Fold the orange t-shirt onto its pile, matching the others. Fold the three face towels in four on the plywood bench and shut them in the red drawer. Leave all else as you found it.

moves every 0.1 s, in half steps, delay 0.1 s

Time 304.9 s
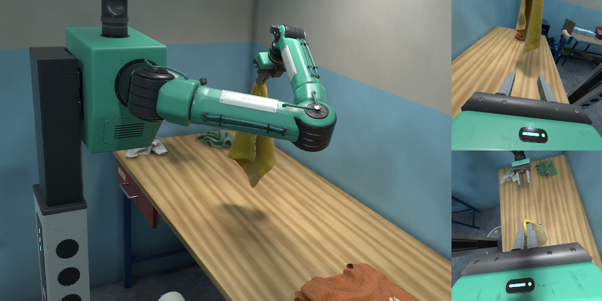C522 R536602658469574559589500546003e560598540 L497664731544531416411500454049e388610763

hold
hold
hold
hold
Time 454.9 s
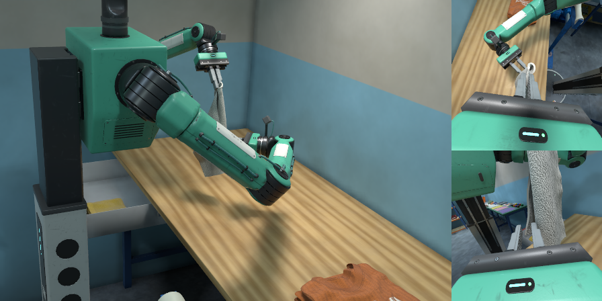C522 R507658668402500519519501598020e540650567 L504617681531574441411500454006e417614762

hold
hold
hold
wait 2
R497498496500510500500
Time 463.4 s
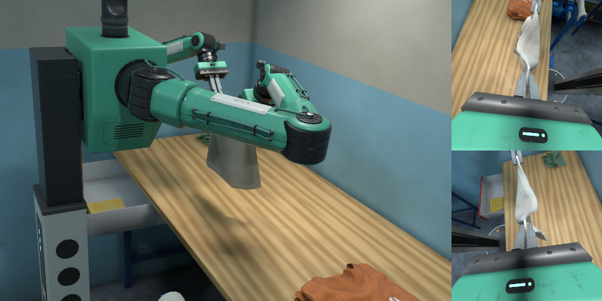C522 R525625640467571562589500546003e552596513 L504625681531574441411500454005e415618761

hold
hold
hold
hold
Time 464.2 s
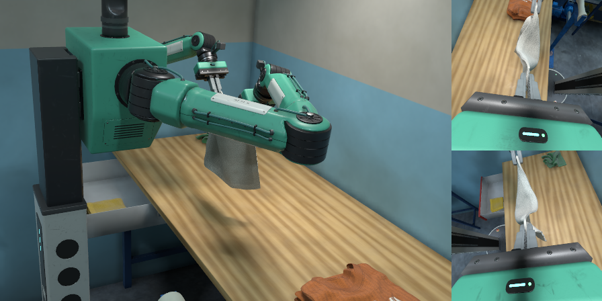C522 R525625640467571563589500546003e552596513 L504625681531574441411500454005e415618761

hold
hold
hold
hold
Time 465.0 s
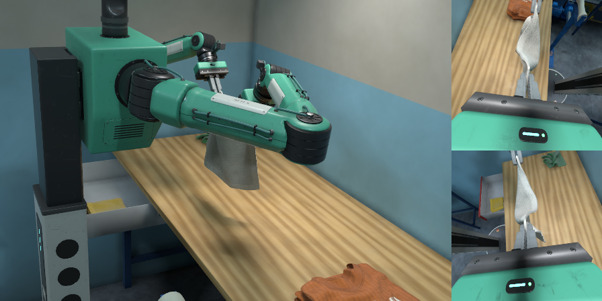C522 R525625640467571563589500546003e552596513 L504625681531574441411500454005e415618761

hold
hold
hold
hold
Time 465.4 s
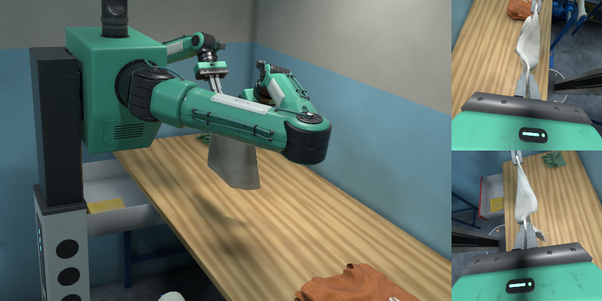C522 R525625640467571563589500546003e552596513 L504625681531574441411500454005e415618761

hold
hold
hold
hold
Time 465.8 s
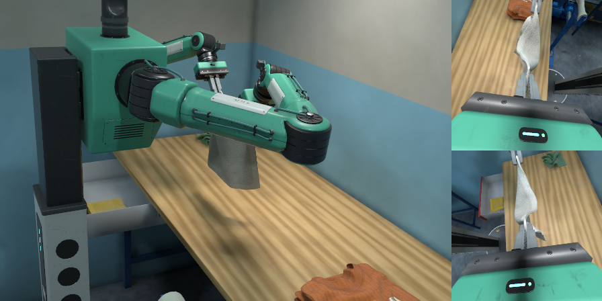C522 R525625640467571563589500546003e552596513 L504625681531574441411500454005e415618761

hold
hold
hold
hold
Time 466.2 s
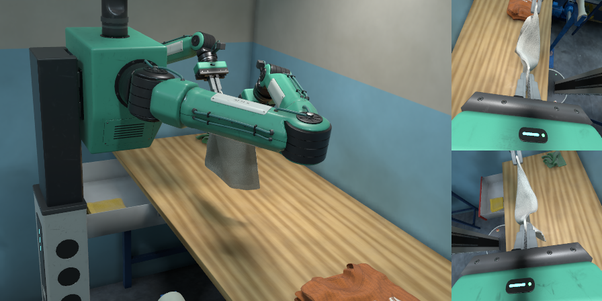C522 R525625640467571563589500546003e552596513 L504625681531574441411500454005e415618761

hold
R503504490 L498504499
R508510480 L498510499
R510512473 L497512496
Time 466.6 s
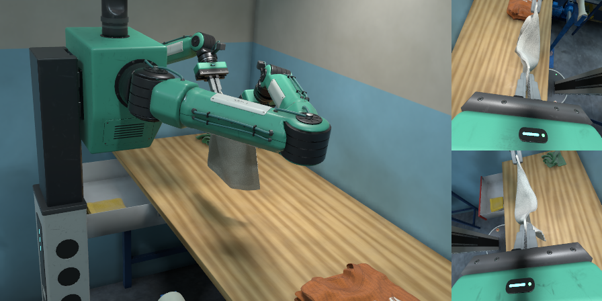C522 R526626639467571562589500546003e552597512 L504626681531574441411500454005e415618761

R509510473 L497510496
R509510475 L498510499
R510512476 L498512499
R509512478 L498512499
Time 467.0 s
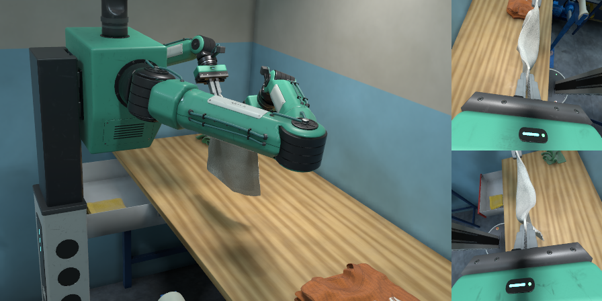C522 R528628633467571563589500546003e549598506 L504629681531574441411500454005e414619761

R509512475 L498512499
R509512475 L498510499
R508510477 L498510499
R506506485
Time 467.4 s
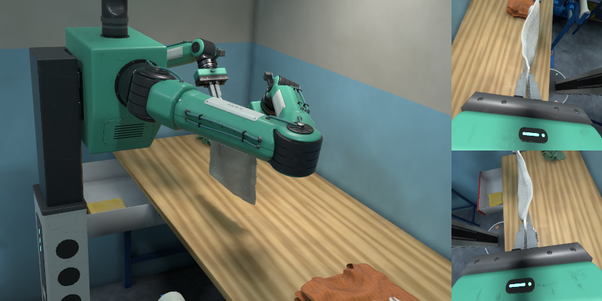C522 R531631628468571563589500546003e546599501 L504632681531574441411500454005e413620761

hold
hold
R497498501 L496500500
hold
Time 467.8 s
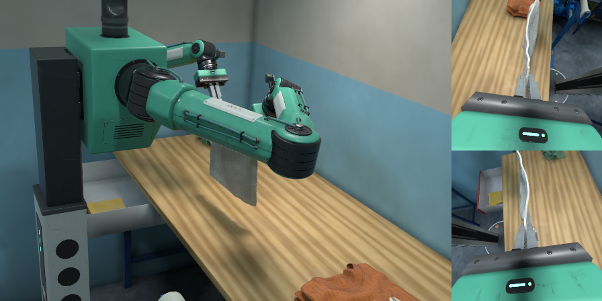C522 R532632627468571563589500546003e544599500 L504632681531574441411500454005e413620761

hold
hold
hold
hold
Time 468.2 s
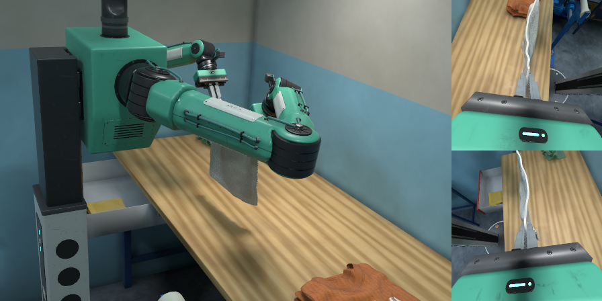C522 R532632627468571563589500546003e544599500 L504632681531574441411500454005e412620761

hold
hold
hold
hold
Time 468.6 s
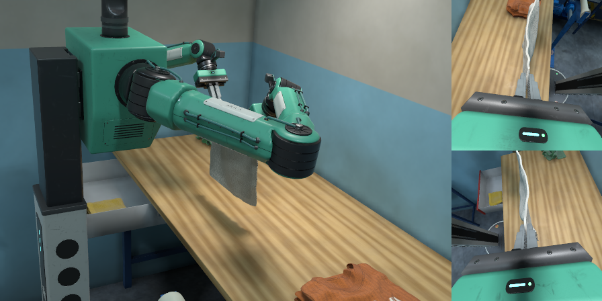C522 R532632627468571563589500546003e544599500 L504632681531574441411500454005e412620761

hold
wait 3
R493512496495500497500 L491512495502500501500
R489528492489500494500 L488528493504500502500
R485534490486502493500e508496511 L485536494506500501500
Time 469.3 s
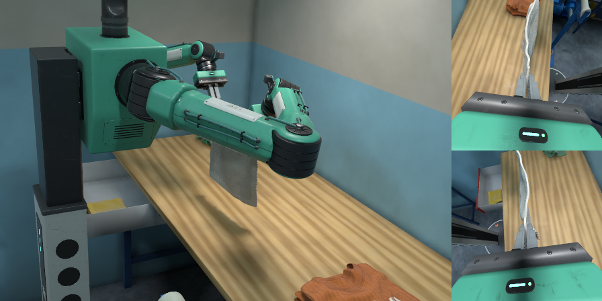C522 R531634627468573561589500546003e545599500 L503634680530575441411500454005e412621761

R486532493486502493500e510492515 L485536494506500501500
R486532493486500493500e511498517 L483536493505500503500
R487534491486500493500 L486536493505500503500
R487534491486500493500 L486534493505500503500
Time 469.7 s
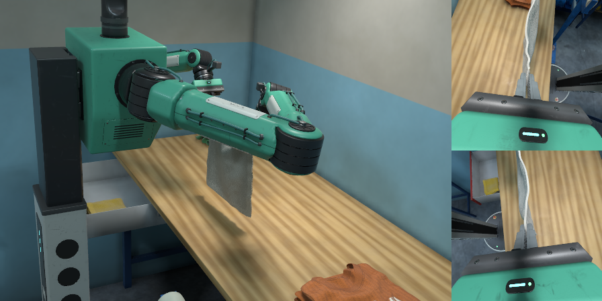C522 R528642625473580553589500546003e546598502 L500643679529578445411500454005e410623760

R487534491486500493500 L486534493505500503500
R487534491486500493500 L485534494505500503500
R487532491486502493500 L485532494
R491518495491502495500 L491522495504500502500
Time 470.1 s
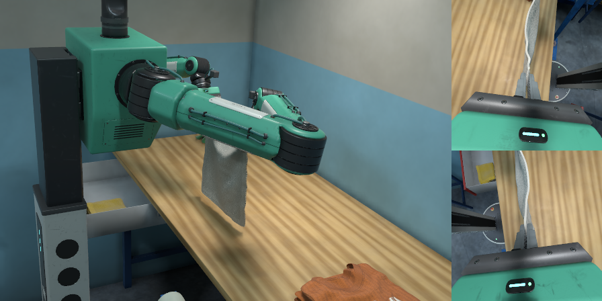C522 R526650624477587544589500546003e548600506 L498650678528581448411500454005e409625760

R495506497
L498498499
hold
R498496499
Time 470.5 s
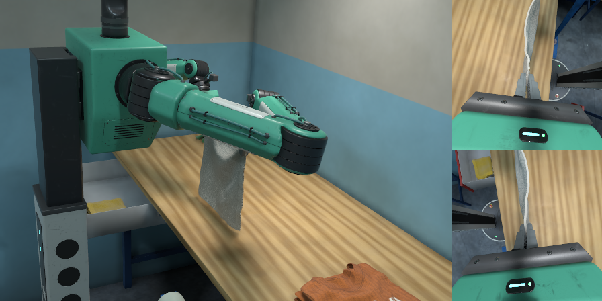C522 R525651623478588542589500546003e549600508 L497652678527581448411500454005e408626759

hold
hold
hold
hold
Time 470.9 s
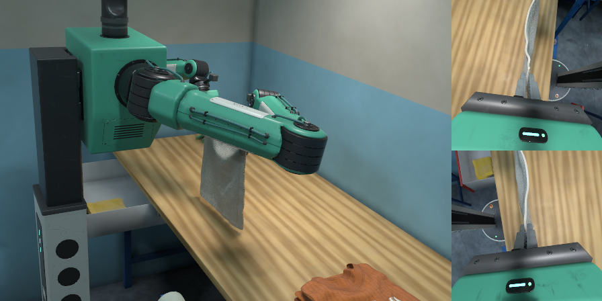C522 R525651623478588542589500546003e549600508 L497652678527581448411500454005e408626759

hold
hold
hold
hold
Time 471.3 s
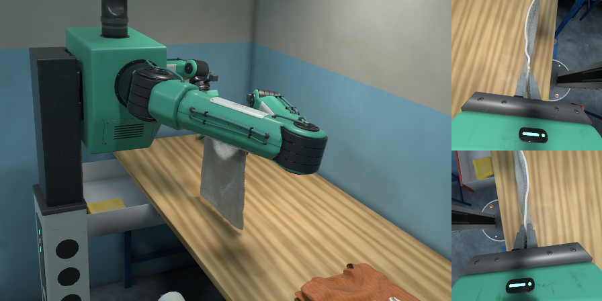C522 R525651623478588542589500546003e549600508 L497652678527581448411500454005e408626759

hold
hold
hold
hold
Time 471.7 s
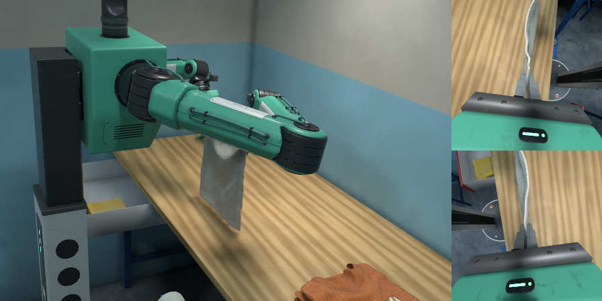C522 R525651623478588542589500546003e549600508 L497652678527581448411500454005e408626759

hold
hold
hold
hold
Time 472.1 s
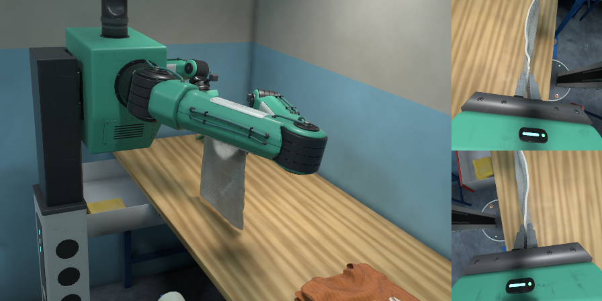C522 R525651623478588542589500546003e549600508 L497652678527581448411500454005e408626759

hold
hold
hold
hold
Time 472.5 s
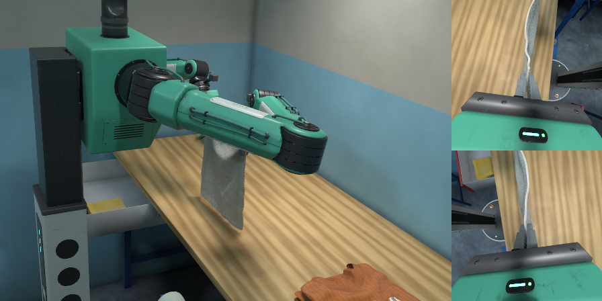C522 R525651623478588542589500546003e549600508 L497652678527581448411500454005e408626759

hold
hold
hold
R502504501499500502500 L502508501
R507510504498500504500 L507518504498500504500
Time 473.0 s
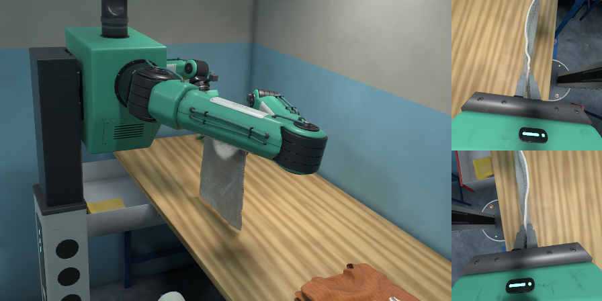C522 R525651623478588542589500546003e549600508 L497652678527581448411500454005e408626759

R509512505498500504500 L509522505
R511512506498500504500 L511522506498500504500
R516512508497500505500 L516518508497500505500
R525512513496502507500 L523514512496500507500
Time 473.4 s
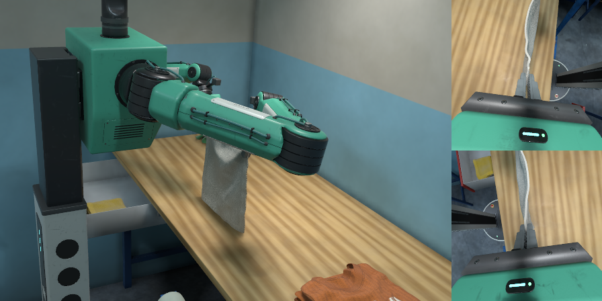C522 R528654624476588540589503546003e550601509 L499657679525581447411497454005e409628759

R530512516495502509500 L530512516495500509500
R532512517495500509500 L530512516495500509500
R530512516495500509500 L530512516496500507500
R531512514496500507500 L528512515496500507500
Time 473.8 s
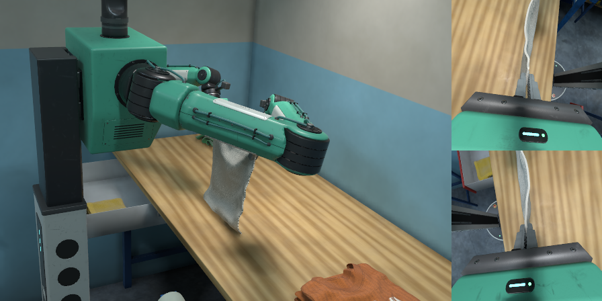C522 R534657628470588538588510546003e552603514 L505660682520581445412490454005e414630757

R532514517496500507500e512504529 L530512516496500507500
R534516518495502509500e513504536 L535514516496500507500
R537518520495502509500 L537516520495500509500
R538518518495500509500 L537518520495500509500
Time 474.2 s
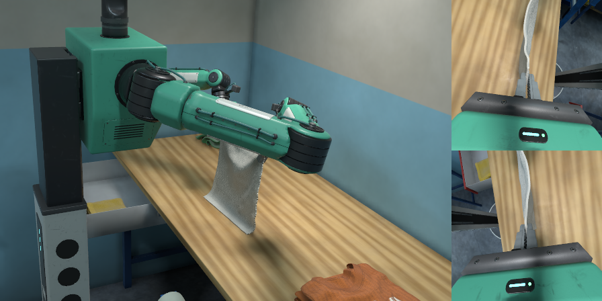C522 R541660632465587535587517545003e554604519 L513663686516580442413484454005e420632755

R538518518496500507500 L535518519496500507500
R536518517495500506500 L534516518496500507500
R532522517496500507500 L530520516497500505500
R528526515497500505500 L528526515497498505500
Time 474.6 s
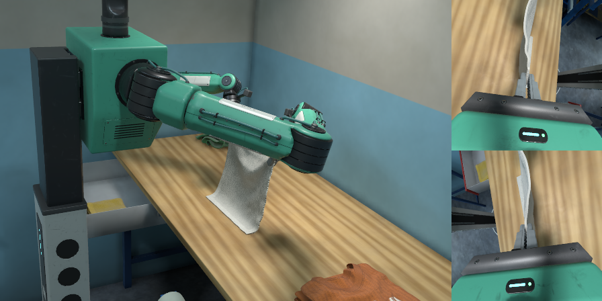C522 R550664636460586532586524545003e556607526 L521667690510579439414477455005e427633753

R527528514498500504500 L527528514
R527528514498500504500 L525528513500500504500
R527530514498502504500 L525528513500500504500
R527530514498502504500e505510537 L527528514498500504500e532504487
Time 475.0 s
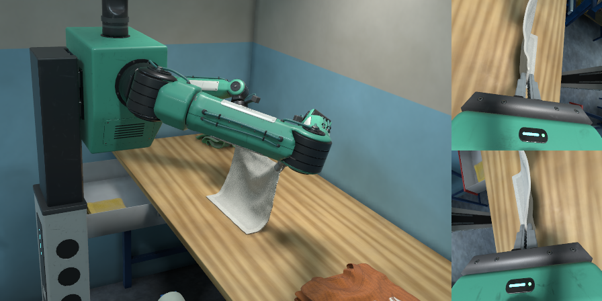C522 R556671639457585531585528545003e557611532 L527674693508578438415473455005e432636750

R527528512498500504500 L527528514498500504500
R527528514496500503500 L528528515498500504500
R527536514 L527536512
R527544514501500498500 L527544514501500498500
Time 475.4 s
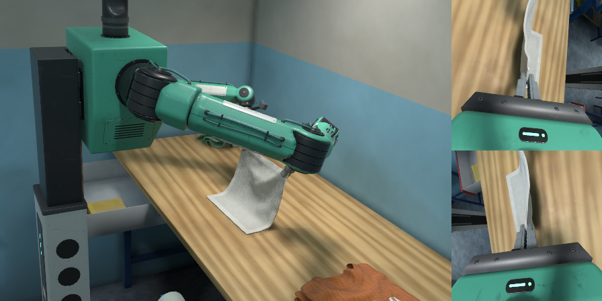C522 R563677643454584529585531544003e558613539 L533680697505577437415470456005e438637747

R527548512 L527548514502500496500
R527548514502500496500 L528546515502498496500
R528548515502500496500 L528546515502498496500
R527544514502500496500 L527544514502500496500
